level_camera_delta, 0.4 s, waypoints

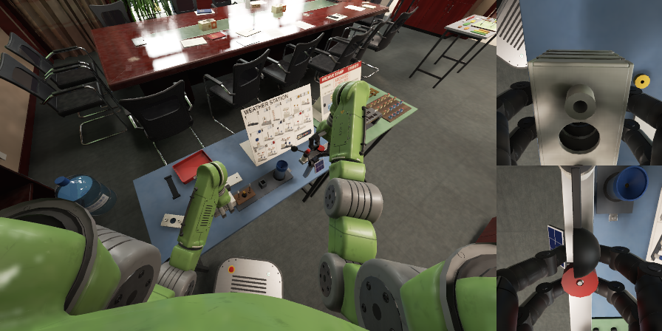R 299 538 442, 0 100 0, -55 0 84, 16, tips 18 -15 145, 18 17 145, -18 17 145, -18 -16 145. L -111 689 262, 0 100 0, -55 0 84, 51, tips 18 33 146, 18 -34 146, -18 -34 146, -18 34 146. Base. Camera 812, 0 83 56, 100 0 0

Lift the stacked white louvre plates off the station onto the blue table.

R500499500500500500485t500538474i499447453m499448457r501551457 L481552482500500501485t500485496i500522495m500522494r500479495 B500500500
